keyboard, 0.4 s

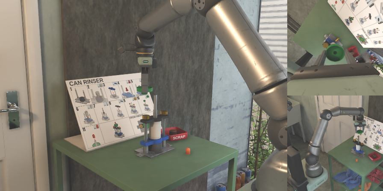R 4 202 1107, 0 100 0, -6 0 100, 59. Camera 450, 0 20 98, 100 -1 0

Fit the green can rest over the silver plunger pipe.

> d36 r13 s13 q9 x6
